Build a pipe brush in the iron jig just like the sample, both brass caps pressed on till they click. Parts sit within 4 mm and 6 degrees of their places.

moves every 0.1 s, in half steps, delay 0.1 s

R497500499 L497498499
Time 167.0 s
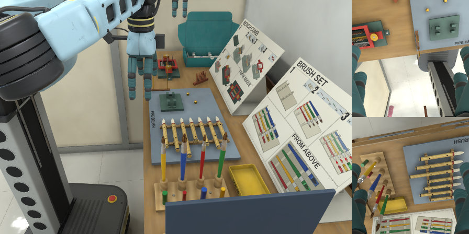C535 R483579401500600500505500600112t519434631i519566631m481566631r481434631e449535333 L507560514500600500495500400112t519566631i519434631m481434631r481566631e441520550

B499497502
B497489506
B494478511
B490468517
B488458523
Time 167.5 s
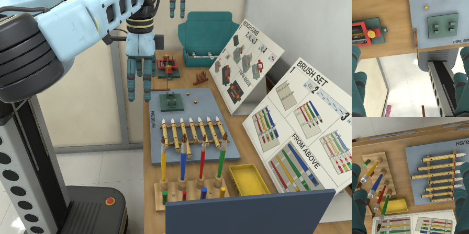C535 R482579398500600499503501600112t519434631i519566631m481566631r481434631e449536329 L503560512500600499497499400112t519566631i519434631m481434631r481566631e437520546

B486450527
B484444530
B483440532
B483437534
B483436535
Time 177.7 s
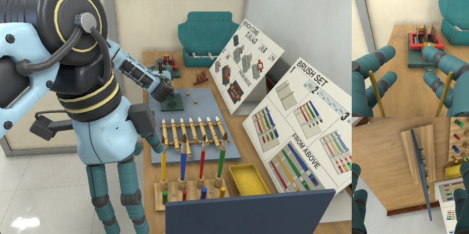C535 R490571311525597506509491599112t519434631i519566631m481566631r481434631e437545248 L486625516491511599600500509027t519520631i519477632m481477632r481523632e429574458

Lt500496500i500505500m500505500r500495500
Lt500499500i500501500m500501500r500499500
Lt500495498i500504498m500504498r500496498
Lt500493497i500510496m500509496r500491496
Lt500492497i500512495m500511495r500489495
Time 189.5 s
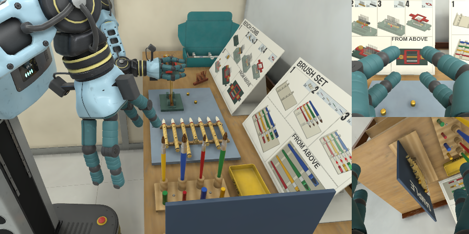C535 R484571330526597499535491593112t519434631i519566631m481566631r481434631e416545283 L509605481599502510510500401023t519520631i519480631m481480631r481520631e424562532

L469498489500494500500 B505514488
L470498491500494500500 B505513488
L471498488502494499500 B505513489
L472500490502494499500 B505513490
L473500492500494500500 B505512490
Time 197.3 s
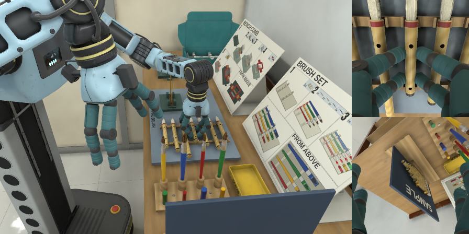C535 R484571338526597496546491588112t519434631i519566631m481566631r481434631e410545300 L520639427500600500599500511007t519512629i519489629m481489630r481512630e474594487

L498474504t500482491i500528483m500529482r500471482
L494452513
L488430537e515476541
L480418564e518458574
L473418590e514442605
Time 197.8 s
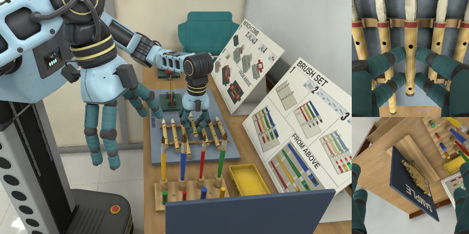C535 R484571338526597496546491588112t519434631i519566631m481566631r481434631e410545300 L519632429501600500599499511006t519512629i519489629m481489630r481511629e475592490

L466424604e505430621
L462430613e494422626
L460432615e481416625
L460432615e468426615
L459436616e454440605
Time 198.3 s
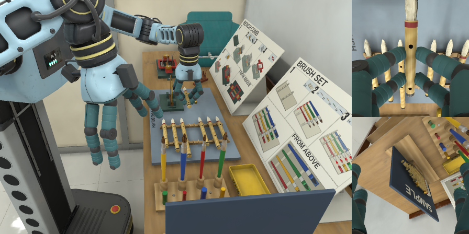C535 R484571338526597496546491588112t519434631i519566631m481566631r481434631e410545300 L513617449502600500599498511006t519512629i519489629m481489630r481511629e475579514

L460446617e441452599
L462458613501502502500
L469476595
L476490569
L486502540
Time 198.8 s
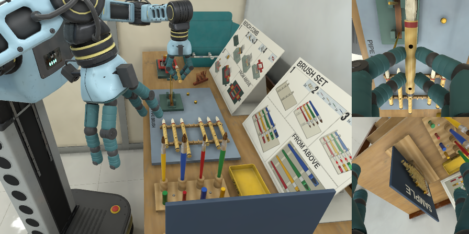C535 R483571339526597496546491588112t519434631i519566631m481566631r481434631e410545300 L506606472501600500599499510006t519512629i519489629m481489630r481511629e464568534

L493508519500500500500
L497510507
hold
L498504501
hold
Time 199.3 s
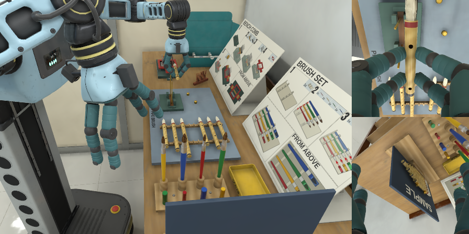C535 R484571338526597496546491588112t519434631i519566631m481566631r481434631e410545300 L504608477501600500600499510006t519512629i519489629m481489630r481511629e459567538

hold
hold
L484504505498498501500
L472508511499496503500
L468512514
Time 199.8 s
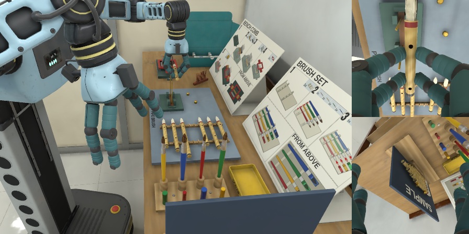C535 R484571338526597496546491588112t519434631i519566631m481566631r481434631e410545300 L503608478501600500599499510006t519512629i519489629m481489630r481511629e459567538

L472514511
L483516507498500501500
L491516504
L497518502
L498518501
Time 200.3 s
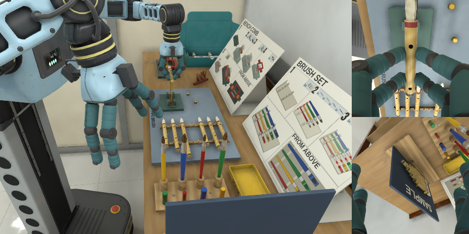C535 R484571338526597496546491588112t519434631i519566631m481566631r481434631e410545300 L499611479500600499599500511006t519512629i519489629m481489630r481511629e455566541

L498514501
Lt500483492m500529481
hold
hold
hold
L498518501
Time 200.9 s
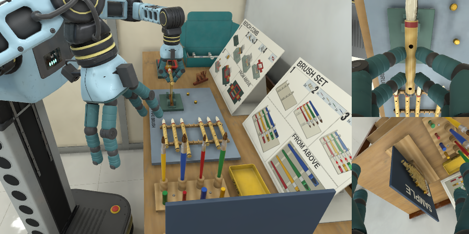C535 R484571338526597496546491588112t519434631i519566631m481566631r481434631e410545300 L499614479500600499599500511007t519512629i519489629m481489629r481511629e455567541

L498540501
L498564501
L498578501
L497578499
L497566499
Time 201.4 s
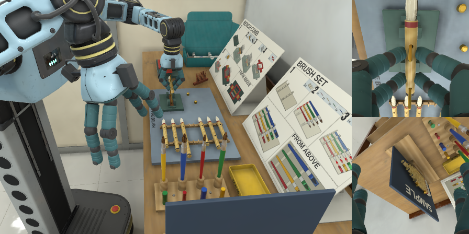C535 R484571338526597496546491588112t519434631i519566631m481566631r481434631e410545300 L499625479499600499599501511007t519512629i519489629m481489629r481511629e454569541

L498542501
hold
hold
hold
hold
Lt500491497i500515494m500515493r500485493
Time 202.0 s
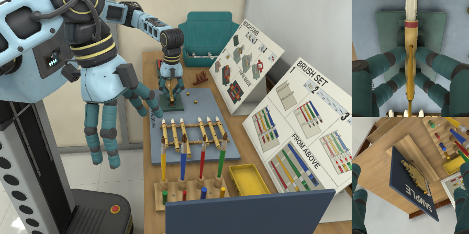C535 R484571338526597496546491588112t519434631i519566631m481566631r481434631e410545300 L499632479500600499599500511007t519512629i519489629m481489629r481511629e453572541

Lt500501500i500501500m500501500r500501500
Lt500502500i500498500m500498500r500502500
Lt500503500i500497500m500496500r500503500
hold
hold
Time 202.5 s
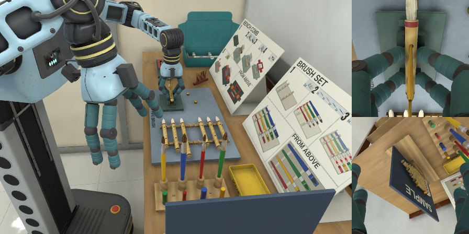C535 R484571338526597496546491588112t519434631i519566631m481566631r481434631e410545300 L499632479500600499599500511013t519515630i519486630m481485630r481515630e453572541

Lt500502500i500497500m500497500r500503500
Lt500503501i500496501m500497501r500503501
L497490499t500503501i500496501m500497501r500504501
L499474498t500503501i500497501
L500460478m500498501
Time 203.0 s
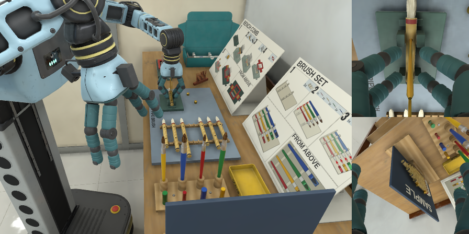C535 R484571338526597496546491588112t519434631i519566631m481566631r481434631e410545300 L499631479500600499599500511020t519518630i519482630m481482631r481518631e453572541

L504458445
L508466411i500499500m500499500
L510478388
L507488376
L499498374
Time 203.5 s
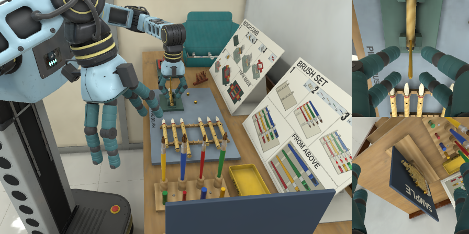C535 R484571338526597496546491588112t519434631i519566631m481566631r481434631e410545300 L501624465500600499599501511023t519520631i519480631m481480631r481519631e462575533

L489506373
L480512375501500497500
L474518376
L473524379501502497500
L475528397
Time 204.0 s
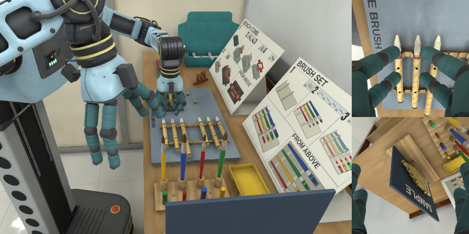C535 R484571338526597496546491588112t519434631i519566631m481566631r481434631e410545300 L498626438500600500599500511023t519520631i519480631m481480631r481520631e474583512

L482530421
L487526451
L492518477
hold
hold
